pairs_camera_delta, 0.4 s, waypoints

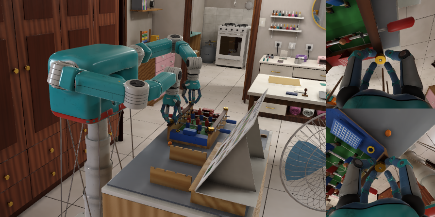R 36 50 1565, -3 95 33, -88 -18 43, 31, tips 0 -22 123, 22 0 123, 0 22 123, -22 0 123. L 154 -39 1838, -4 94 35, -99 1 -15, 31, tips 0 22 123, 22 0 123, 0 -22 123, -22 0 123. Base. Camera 675, 4 -94 -33

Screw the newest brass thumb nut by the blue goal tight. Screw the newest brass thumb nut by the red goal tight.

R: position x=+0 y=+0 z=+0 rotation rx=+1.3 ry=-48.7 rz=-16.4 grip=-1 index index_x=+0 index_y=+0 index_z=-1 middle middle_x=+0 middle_y=+0 middle_z=+0 ring ring_x=+1 ring_y=+0 ring_z=+0 | L: position x=+0 y=+1 z=+0 rotation rx=+1.5 ry=-48.1 rz=-17.7 grip=-1 thumb thumb_x=+0 thumb_y=-1 thumb_z=+0 index index_x=+0 index_y=+0 index_z=+0 middle middle_x=+0 middle_y=+0 middle_z=+0 ring ring_x=+1 ring_y=+0 ring_z=+0 | base forward=-1 left=+0 turn_left=+0.0
